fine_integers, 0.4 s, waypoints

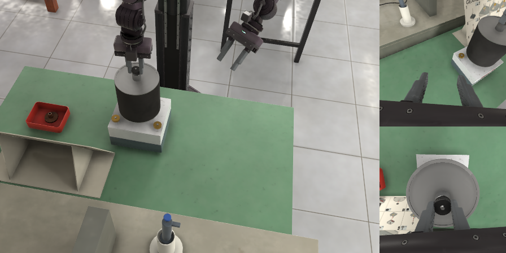R 502 1 1107, 0 0 -100, -10 99 0, 27. L 423 291 1127, 61 -43 -66, -58 -81 -1, 51. Base. Camera 1376 309 2025, -59 -8 -80, -18 98 4
50167,106,110654,-1612,31344,63,2676,42271,29122,112735,25351,-8138,11413,5050,0,0,0

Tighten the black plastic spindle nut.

50106,-42,110700,-1445,31445,121,3778,42240,29078,112755,25364,-8148,11417,5050,-23,-7,1
